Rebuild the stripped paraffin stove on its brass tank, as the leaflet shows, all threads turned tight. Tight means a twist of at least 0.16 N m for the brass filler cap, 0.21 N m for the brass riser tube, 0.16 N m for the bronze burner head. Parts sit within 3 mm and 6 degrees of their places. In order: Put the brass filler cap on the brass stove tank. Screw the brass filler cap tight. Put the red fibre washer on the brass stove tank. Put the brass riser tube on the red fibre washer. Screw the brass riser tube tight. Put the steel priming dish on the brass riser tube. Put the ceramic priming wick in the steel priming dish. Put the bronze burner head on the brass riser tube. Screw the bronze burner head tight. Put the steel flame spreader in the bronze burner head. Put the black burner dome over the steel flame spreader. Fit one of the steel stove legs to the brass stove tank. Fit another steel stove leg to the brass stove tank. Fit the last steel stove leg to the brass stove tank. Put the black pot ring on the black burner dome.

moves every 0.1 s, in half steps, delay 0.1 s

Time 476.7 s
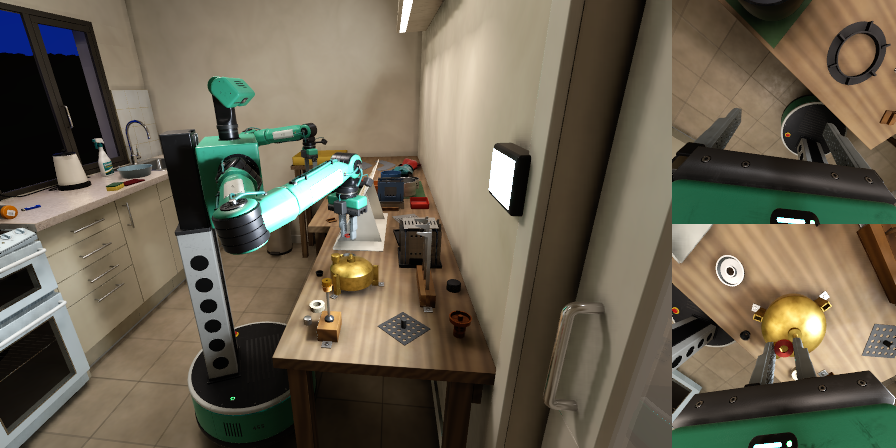C521 R505604489500600501579501439024e446564419 L463599700500600500541500409110e378556736

R502534478
R499528492
R498516498e498508500
hold
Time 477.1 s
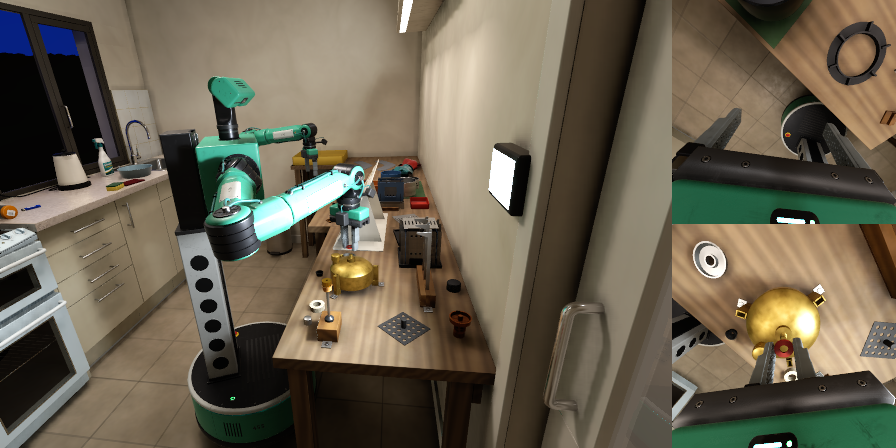C521 R506611486500600500579500439024e443567418 L463599700500600500541500409110e378556736

hold
R498500500
hold
R498504500
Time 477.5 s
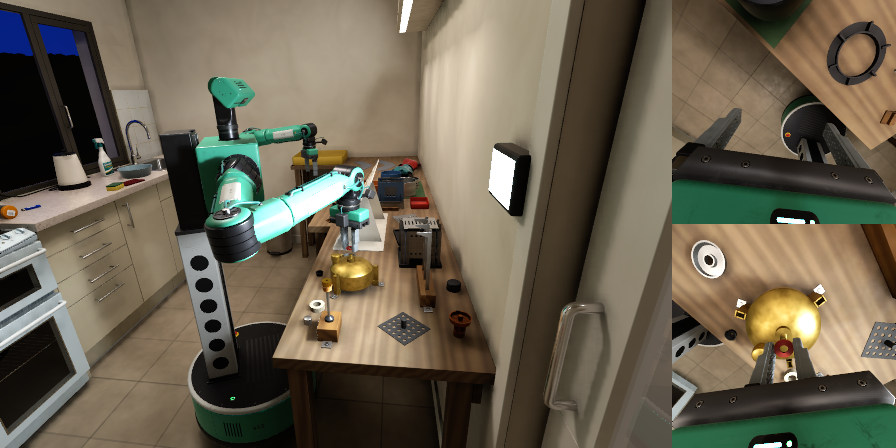C521 R506611486500600500579500439024e443567418 L463599700500600500541500409110e378556736

R498514500
R498520502
R498518502
R500514500
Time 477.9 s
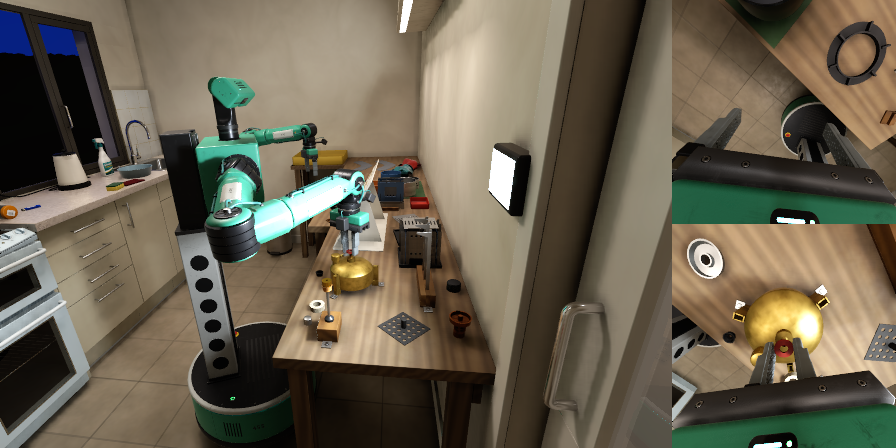C521 R506614486499600500579500439024e443567418 L463599700500600500541500409110e378556736

R500512500
R498508500
hold
hold
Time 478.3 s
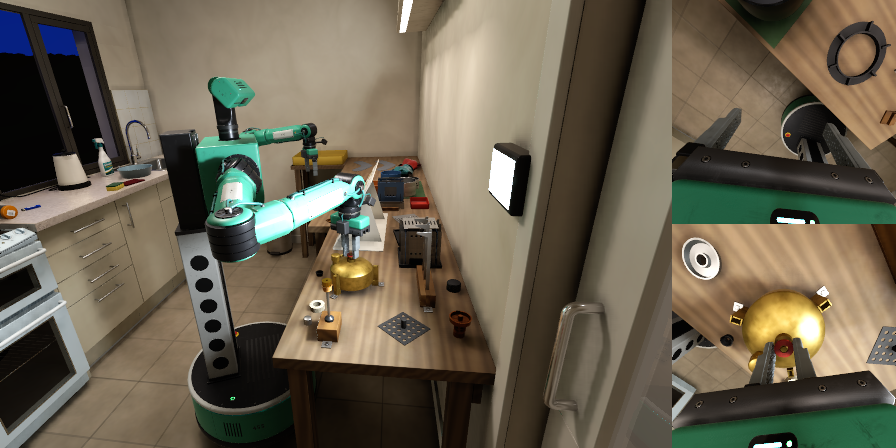C521 R506617486500600500579500439024e443567418 L463599700500600500541500409110e378556736

hold
hold
hold
hold
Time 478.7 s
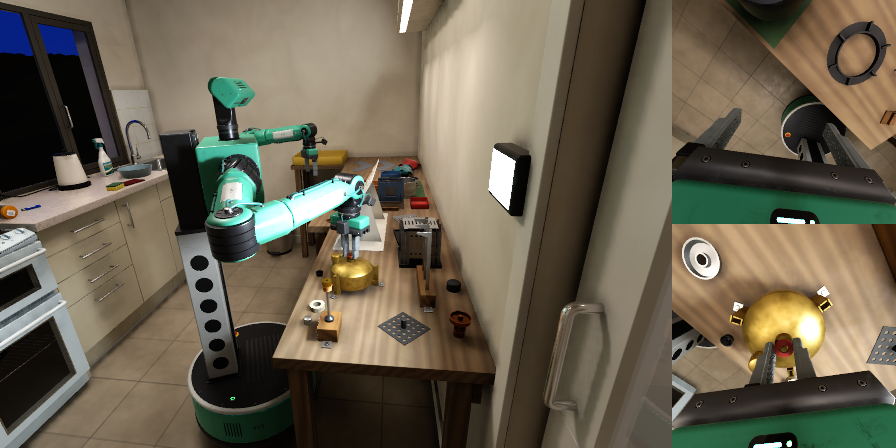C521 R506616486500600500579500439024e443567418 L463599700500600500541500409110e378556736

R498498500
hold
hold
R498506500
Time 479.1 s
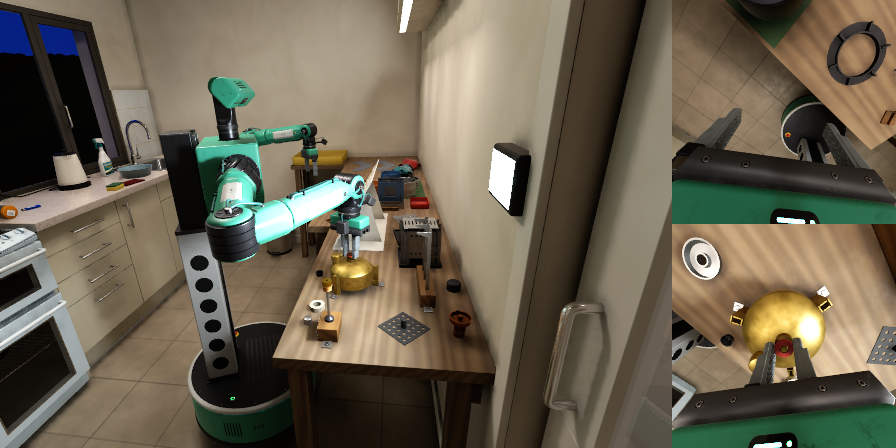C521 R506616487500600500579500439024e443567418 L463599700500600500541500409110e378556736

R498510500
R498506500
hold
R498500500
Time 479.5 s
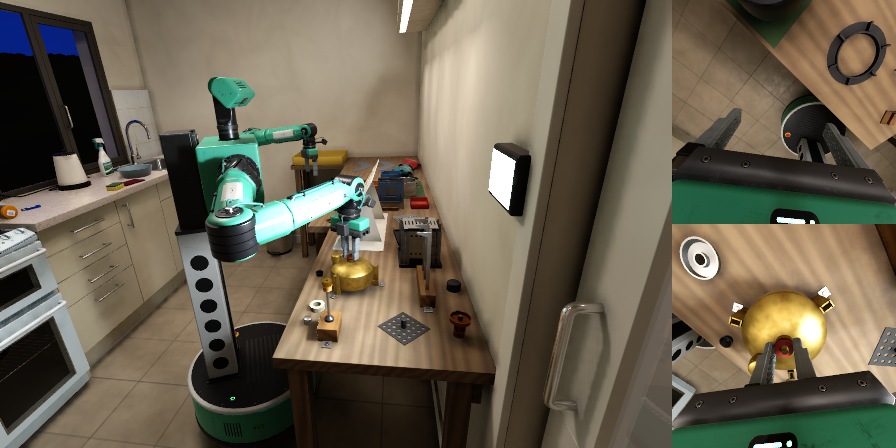C521 R506618487500600500579500439024e443567418 L463599700500600500541500409110e378556736

hold
R498500500500498500510 L498498500500500500460
L498498500500500500460
L498498500500500500460
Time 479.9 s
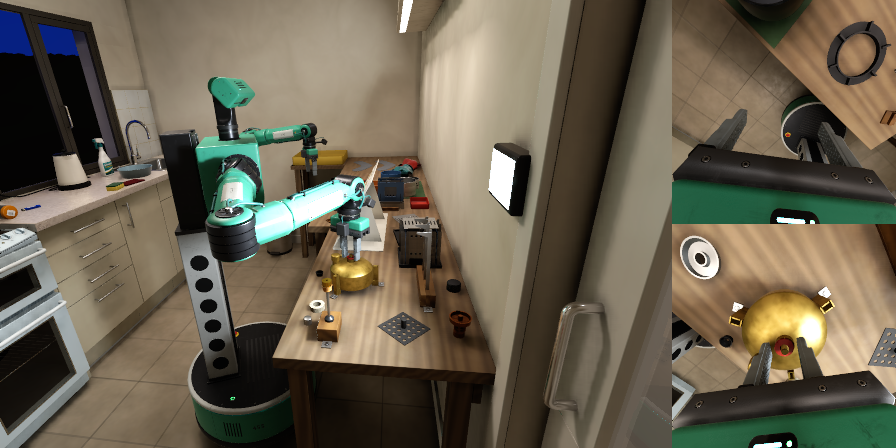C521 R506618487499600500580500439034e443567418 L463599700500600500541500409074e378556736

L498498498500500500460
L498498498500500500466
hold
R498496498 L502500498
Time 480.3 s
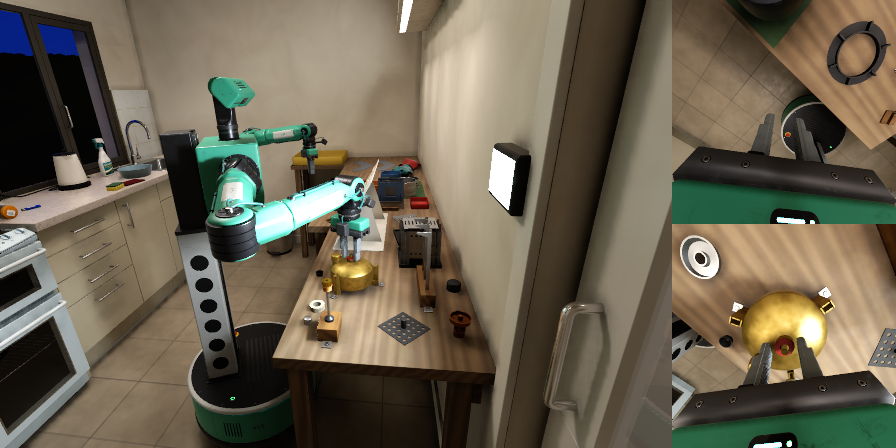C521 R506618487499600500580500439034e443567418 L463599700500600500541500409026e378556736

R498478498 L519502490500494500500
R500462498 L540502479500484500500
R504462496 L560502469500462500500
R507470491 L571502464500444498500
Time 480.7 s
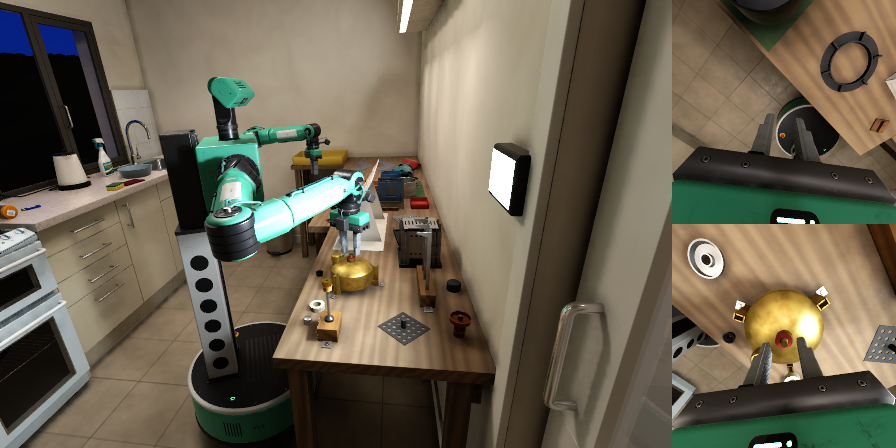C521 R506613486500600500580500439034e443567418 L469599697500600500549500413026e384554736

R513474485 L575504462502432498500e590472493
R518478478 L575504462502426498500e587470489
R524476470 L575504462500424498500
R531474463 L575504462500424498500
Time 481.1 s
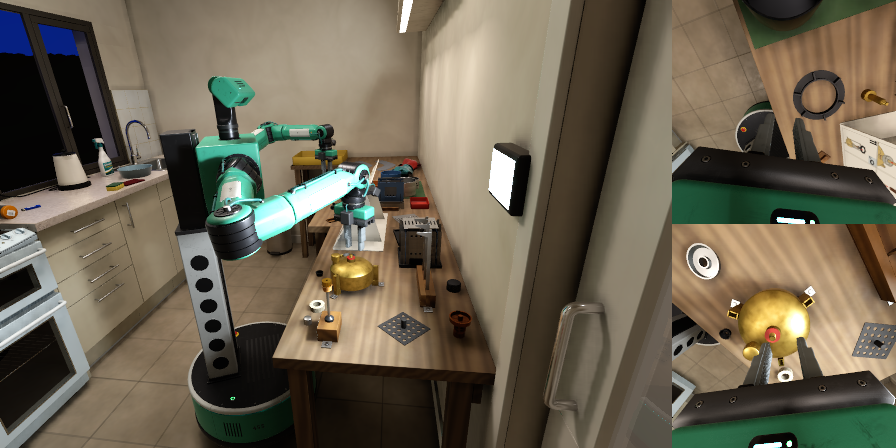C521 R510608483499600500580500439034e444566418 L486600689500600500586500448026e403549735

R543470455 L575504462500422498500
R552470446 L575504462500422498500e584482471
R548472448 L575504464500424498500e582482467
R539478455 L575504464500424498500e581488463
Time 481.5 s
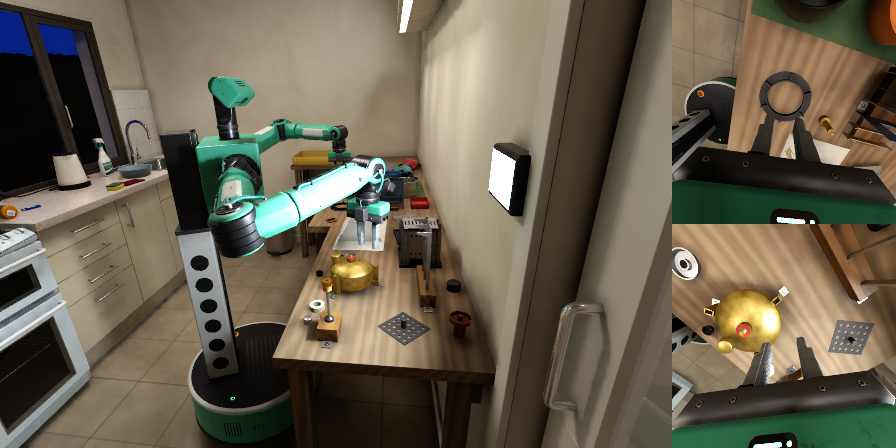C521 R521601471499600500580501440034e446564419 L505602680500600500599500511026e426544728

R526484470 L573506462500424500500e581492459
R515488483 L573506462500428498500e579490456
R505492492 L570508466500440498500
R500496498 L558514471500456498500
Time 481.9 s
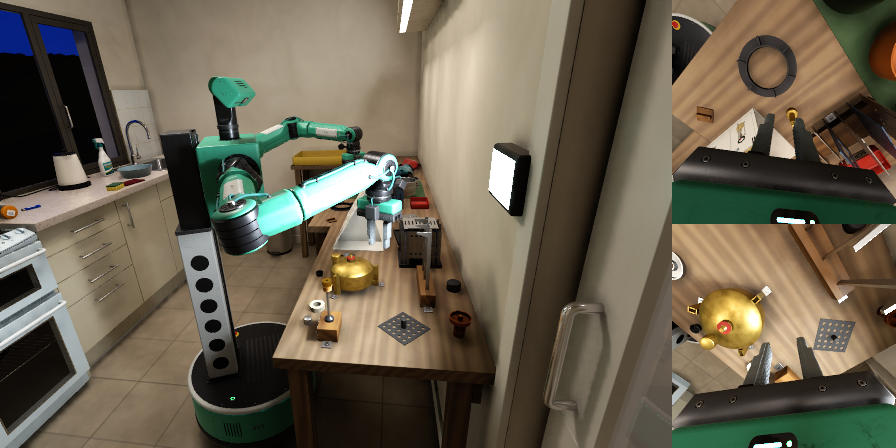C521 R525599466500600500580500440034e447563419 L521603672499600500581501559026e442542719

L542522479500472498500
L529528488500484498500
L516538495500492498500
L506548498
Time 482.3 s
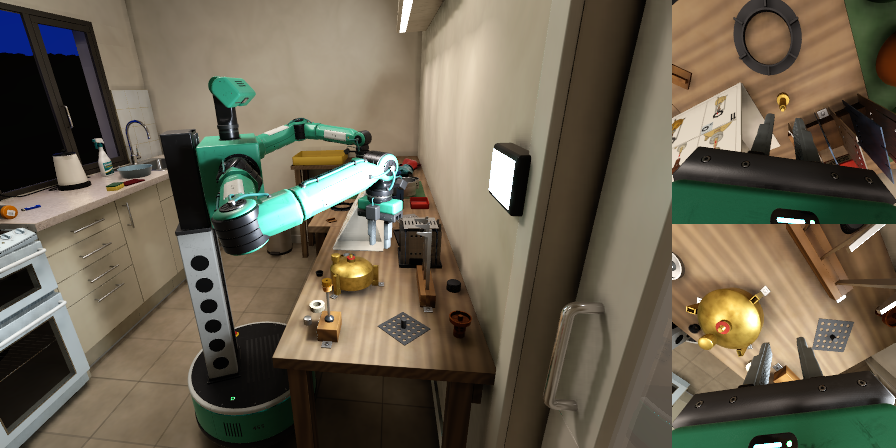C521 R525599466500600500580500440034e447563419 L529610668500600500571500571026e449545715

L500542498
L498528500
L498512500
hold
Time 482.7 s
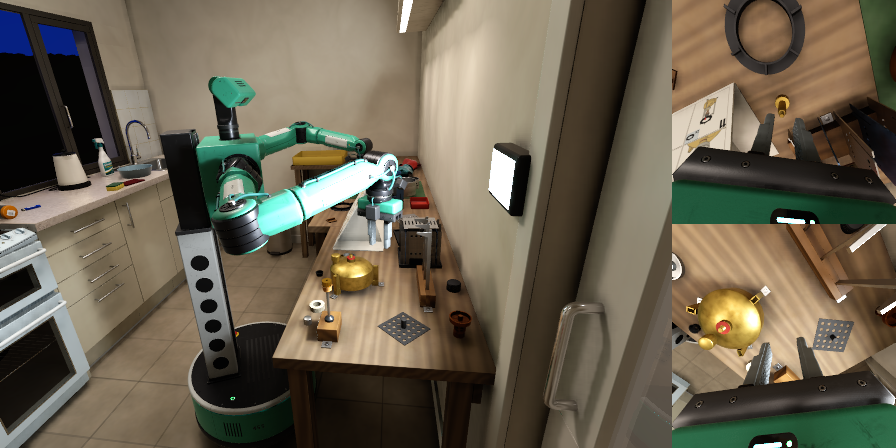C521 R525599466500600500580500439034e447563419 L529617668500600500571500571026e450548714

hold
hold
hold
hold
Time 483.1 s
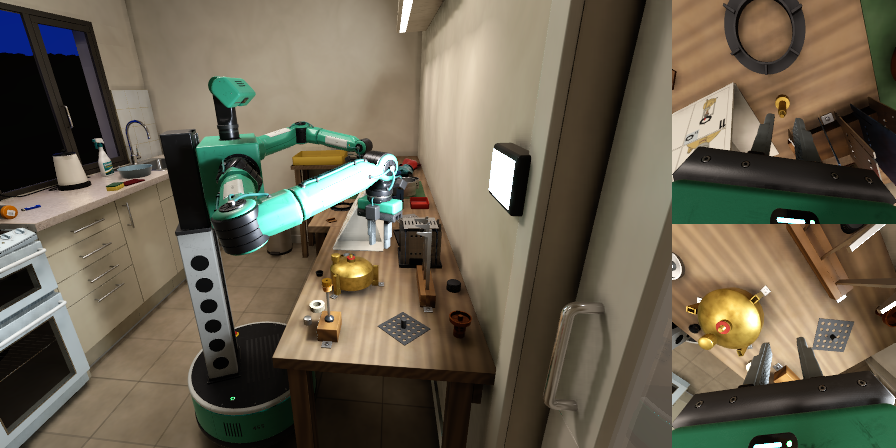C521 R525599466500600500580500439034e447563419 L529617668500600500571500570026e450548714

L496498504
R496496504
hold
R498498502
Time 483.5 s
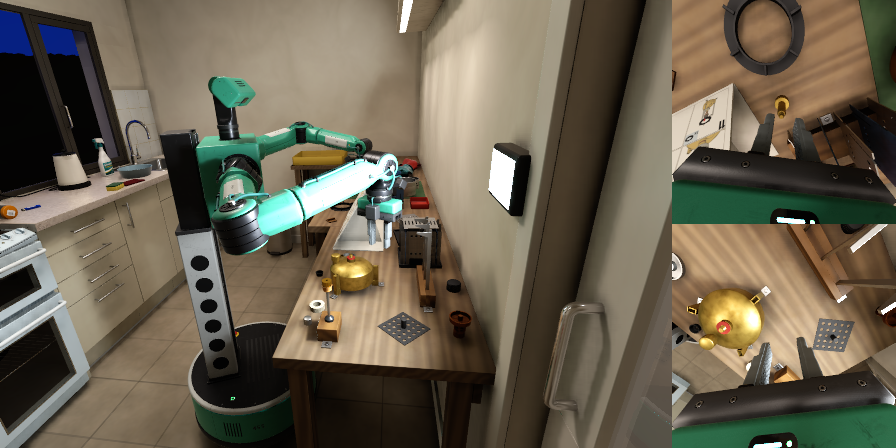C521 R525599467500600500580500439034e447563419 L529617668500600500571500571026e450548715

hold
L498502500
L500518496
L499536492
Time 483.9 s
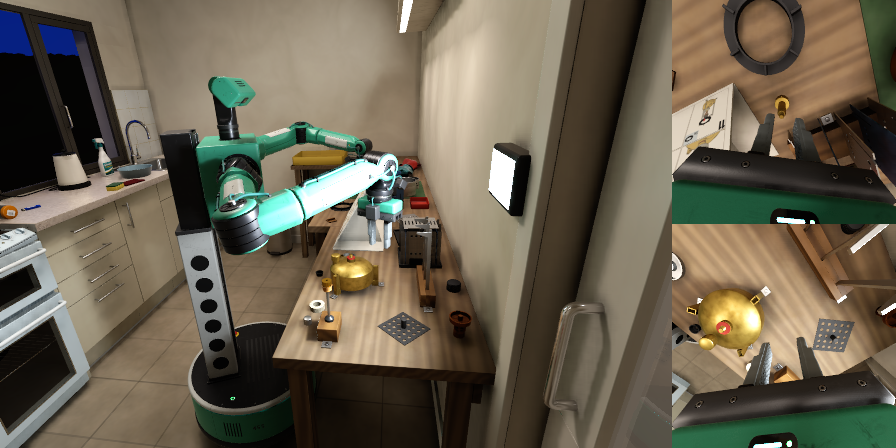C521 R525599466500600500580500440034e447563419 L529618668500600500571500570026e450549714

L500544494
L500544498
L498544500
L496540502
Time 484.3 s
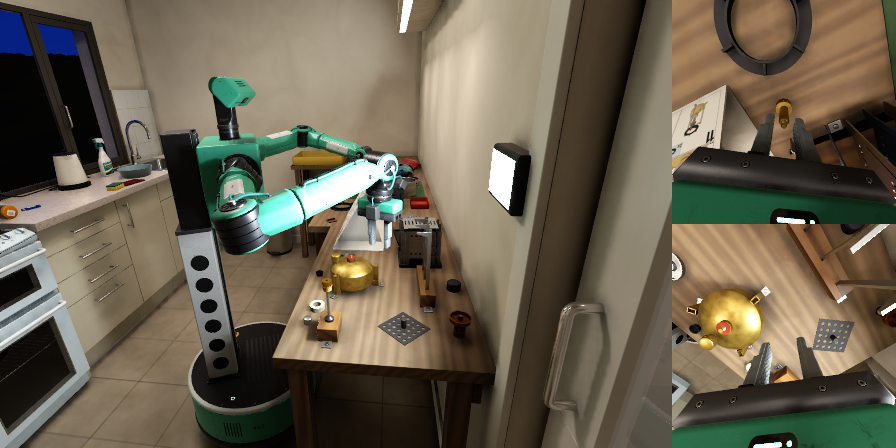C521 R525599466500600500580500440034e447563419 L530628666500600500571500571026e452554713

L496532502e509510493
L498522502
L498508500
hold
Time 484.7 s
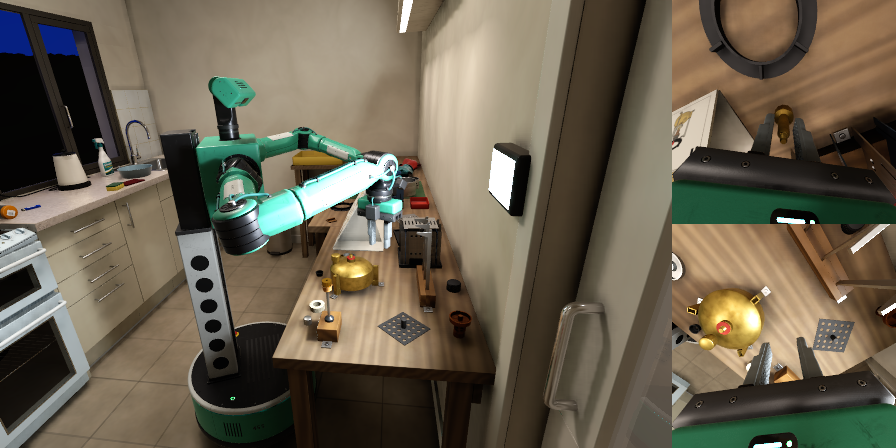C521 R525599466500600500580500439034e447563419 L530634667500600500571500571026e453555713

hold
hold
L498498500500500500474
hold
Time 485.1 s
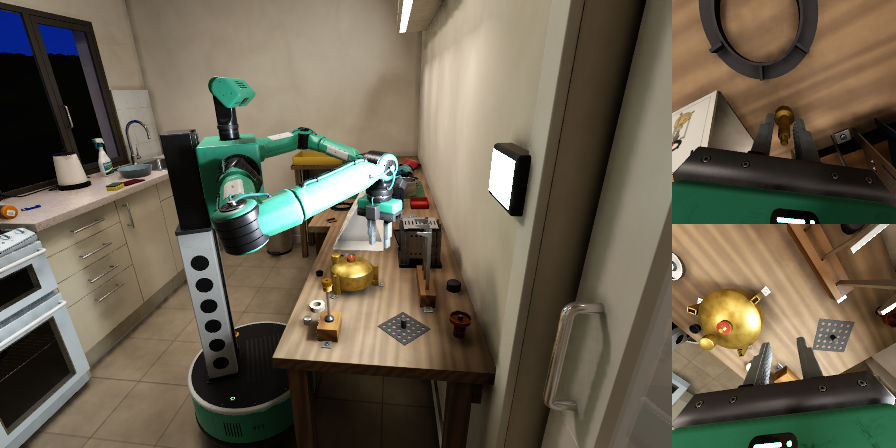C521 R525599466500600500580500439034e447563419 L530634667500600500571500571022e452555713

hold
L498498502
L498494502
L498474502
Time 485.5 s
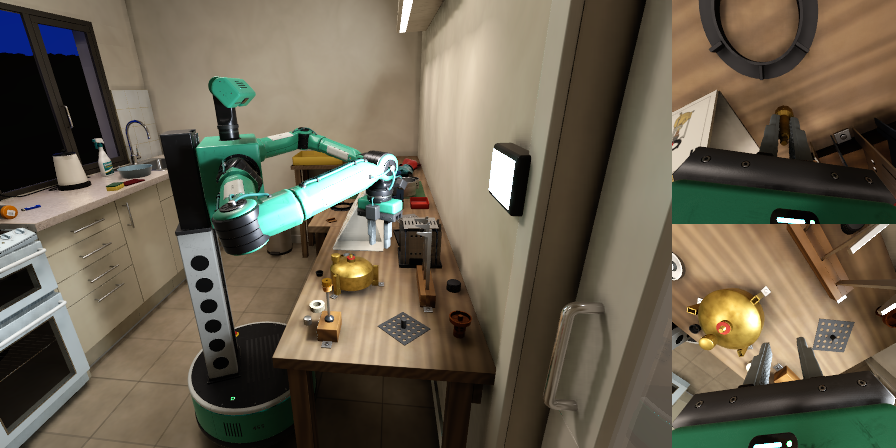C521 R525599466500600500580500440034e447563419 L530633667500600500571500571013e453555713

L498446500
L498412500
L498388502
L498376502
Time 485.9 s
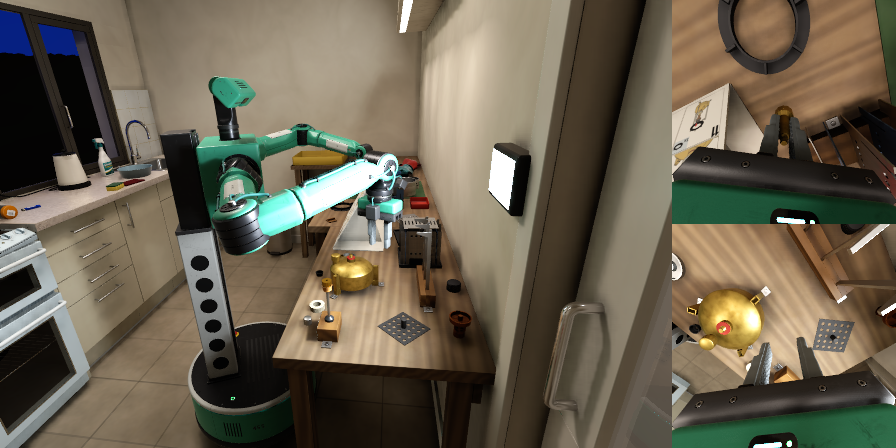C521 R525599467500600500580500439034e447563419 L530620667500600500571500571013e451551714

L498380502e495446492
L498404502
L498430500
L496464500
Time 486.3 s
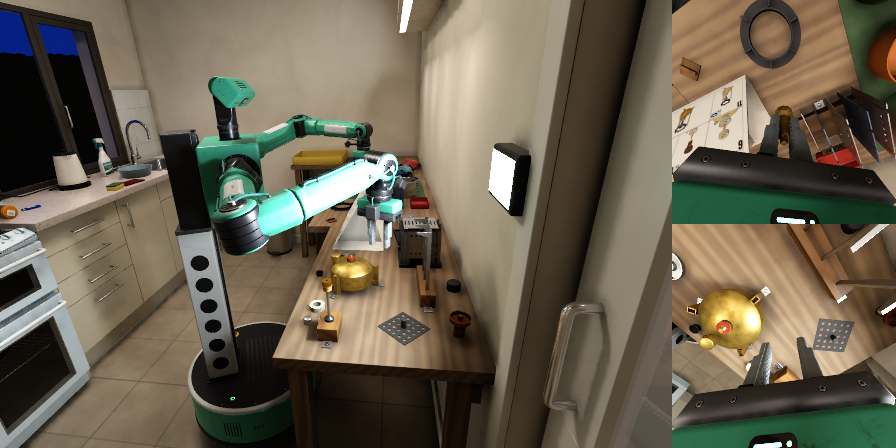C521 R525599466500600500580500439034e447563419 L530595667500600500571500570013e449539713

L496488502
hold
hold
hold
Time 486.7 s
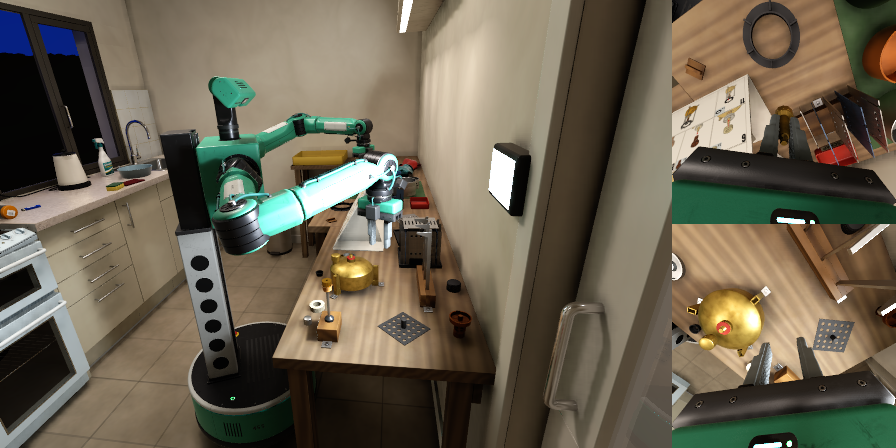C521 R525599467500600500580500440034e447563419 L530594667500600500571500570013e449538713

hold
R496494500 L498496500
R496484502e502486500 L498486500e506488496
R498472502e502470500 L498472502e504472498
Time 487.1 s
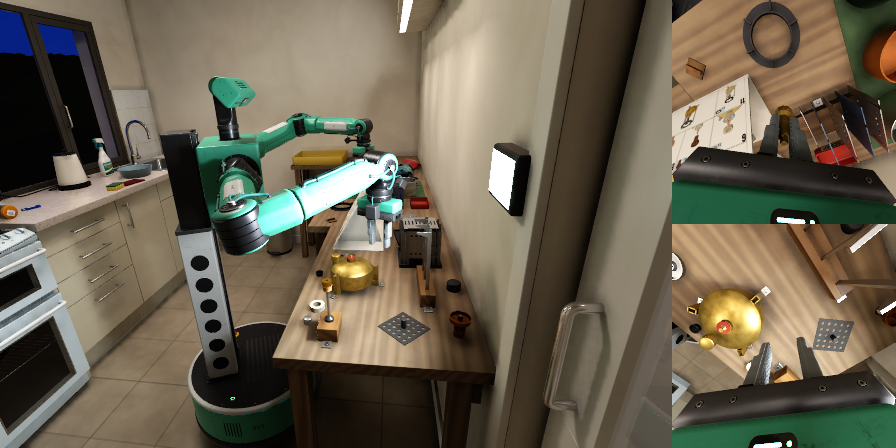C521 R525598466500600500580500439034e447562419 L530593667500600500571500570013e449537713

R498460502e504458502 L496460502e504462498
R496450500e504454502 L496452502e504458498
R496444500e504452502 L496446500e504456496
R498450502e504454502 L498450500e504458496
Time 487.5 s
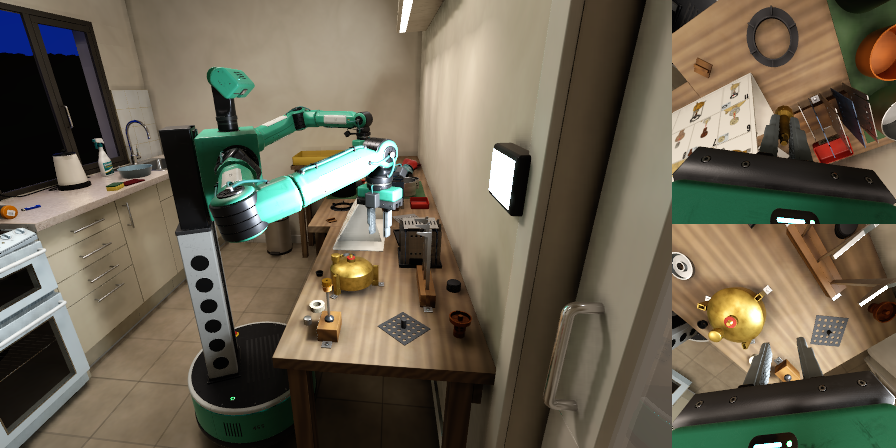C521 R525588466500600500580500439034e447553419 L530583667500600500571500570013e449528713

R498460502e504460502 L498460502e506464496
R498462502e504462502 L498464502e504466498
R498460502e504460502 L498462502e504464498
R496460502e502460500 L496460502e504464498
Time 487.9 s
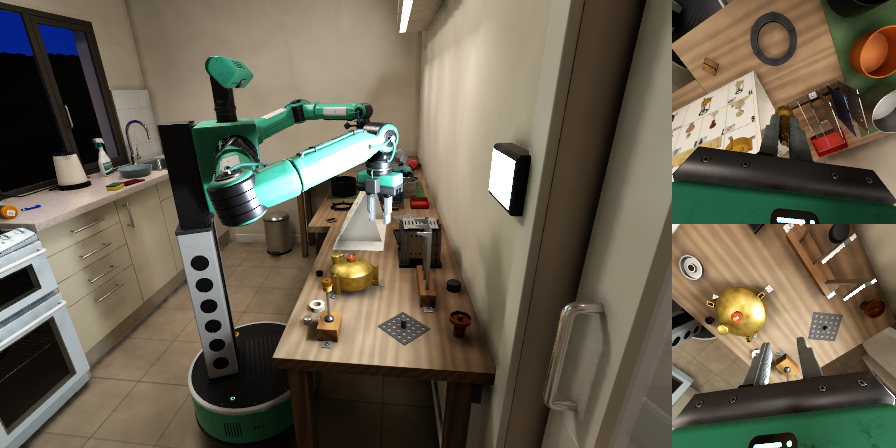C521 R525579467500600500580500440034e448545419 L530575667500600500571500570013e449519713

R496460500e502460500 L496460500e504464498
R496460500e502460500 L496460500e504464498
R498460502e504458502 L498460500e506464498
R498460502e504456502 L498460502e504462498
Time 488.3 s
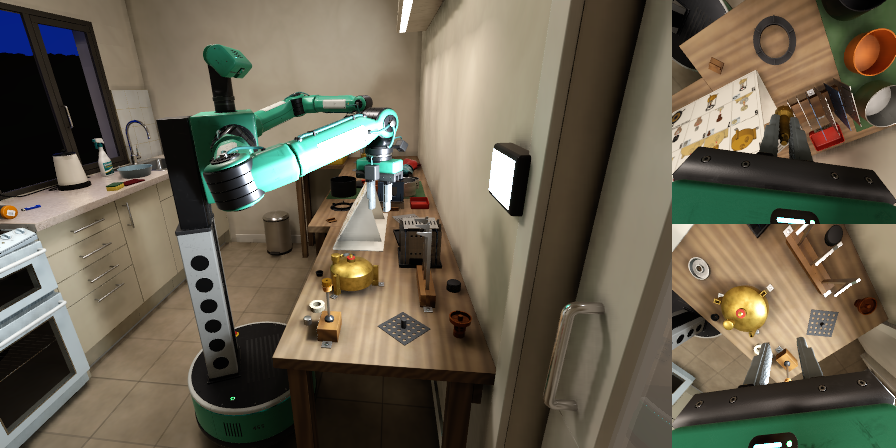C521 R525572466500600500580500440034e448539419 L530567666500600500571500570013e449513713

R498458502e502454500 L496460502e504460498
R496460500e502456500 L496460502e504460498
R496466500e502458500 L496466502e506464498
R496476502e502468500 L496478502e506474498
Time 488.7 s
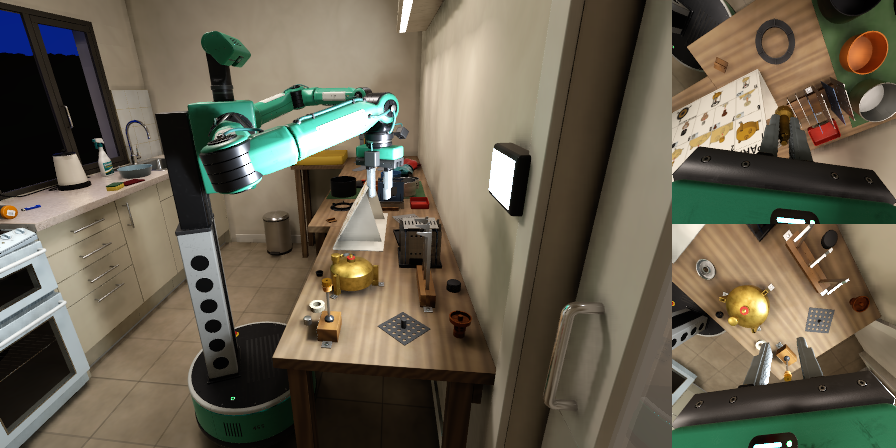C521 R525564466500600500580500439034e447530419 L530559667500600500571500570013e449504713

Le506492498
R498496502
L498496500
hold
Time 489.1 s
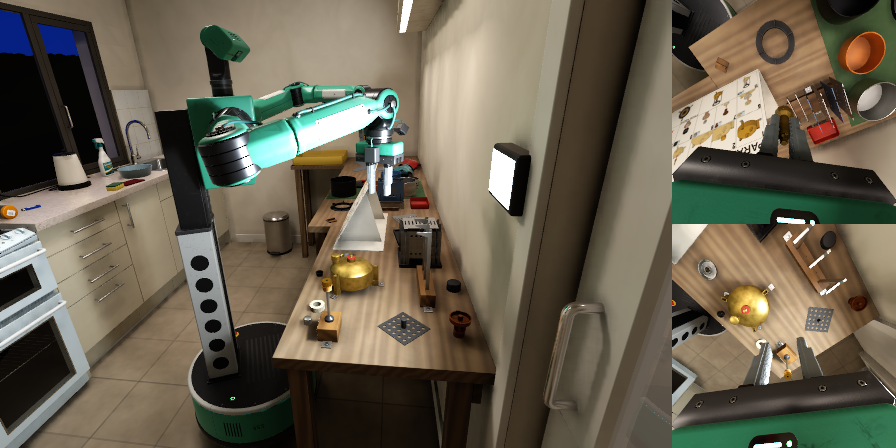C521 R526562467500600500580500439034e447526419 L530558667500600500571500570013e449501713

L496496500
B500499499
B500493493
B500483483
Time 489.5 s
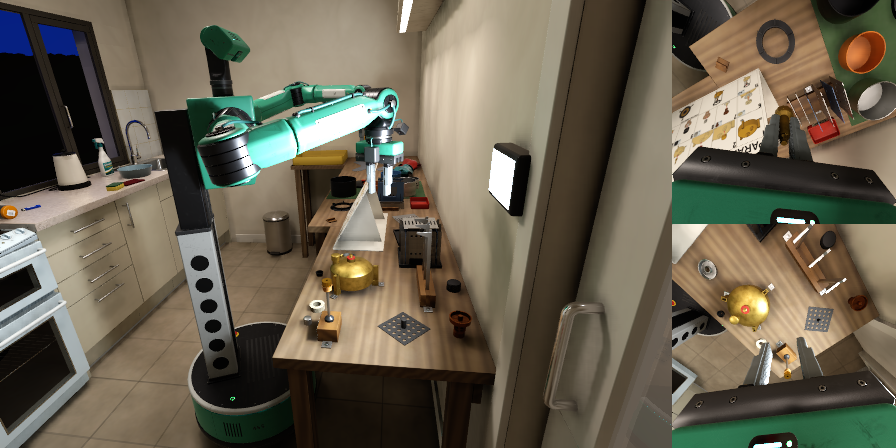C521 R525562466500600500579500439034e447526419 L530557666500600500571500570013e449501713

B499473471
B498463461
B497454452
B497447445
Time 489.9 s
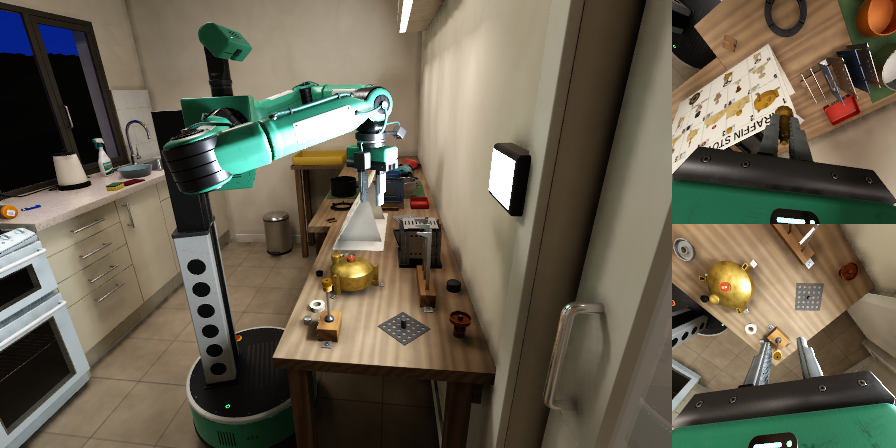C521 R517562441500600500573500432034e437526404 L541558640500600499578501563013e463501697

B496442439
B496438434
B495435432
B495434431
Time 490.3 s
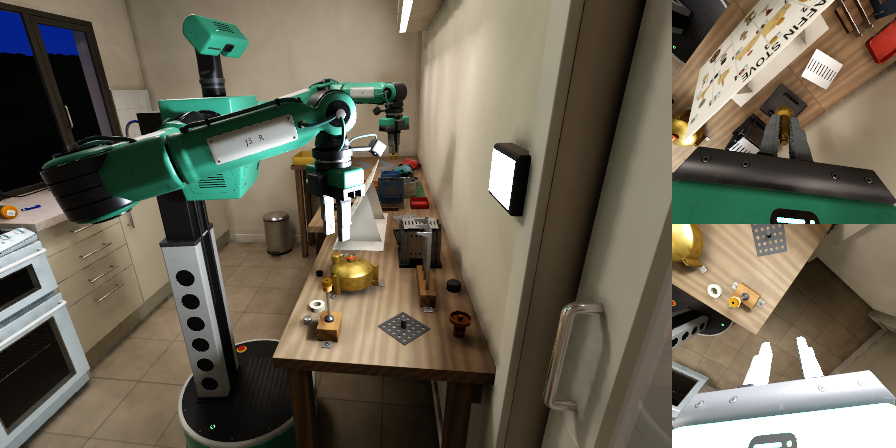C521 R491562387500600500557500418034e401527366 L557558576500600500589500545013e494501645

B495436432
B496439434
B496443440
B497449447
